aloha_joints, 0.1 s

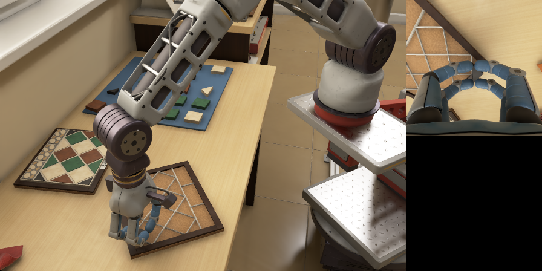R joints -10 51 81 0 49 -30, 957 114 43, -1 0 -100, 77 64 -1, 2, tips 18 -9 130, 18 9 131, -18 9 131, -18 -9 130. Torso joints 317. Base. Camera 1085 645 670, -37 -72 -59, -89 46 0
[-0.173, 0.885, 1.417, 0.003, 0.852, -0.522, 0.02, 0.018, -0.009, 0.130, 0.018, 0.009, 0.131, -0.018, 0.009, 0.131, -0.018, -0.009, 0.130, 0.317, 0.000, 0.000, 0.000]

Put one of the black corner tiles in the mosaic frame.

[-0.174, 0.893, 1.416, 0.011, 0.840, -0.509, 0.00, 0.018, -0.008, 0.130, 0.018, 0.004, 0.128, -0.018, 0.003, 0.127, -0.018, -0.005, 0.128, 0.317, 0.000, 0.000, 0.000]
